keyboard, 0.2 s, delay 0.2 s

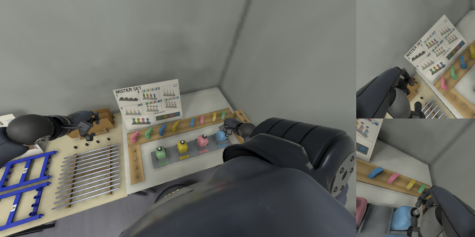R 285 680 367, -5 100 1, 7 0 100, 13, tips 17 27 107, 18 65 108, 7 45 63, -10 43 56, -22 42 51. L -336 457 250, 0 100 0, 5 0 -100, 24, tips 16 -20 106, 17 -74 107, 6 -44 74, -10 -40 66, -21 -39 59. Base. Head -31 56. Camera 818, 0 83 56, 100 0 0

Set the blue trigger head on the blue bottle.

R> r1 z12 middle 0 0 3 ring 0 -1 3 little 0 -1 3 L> x1
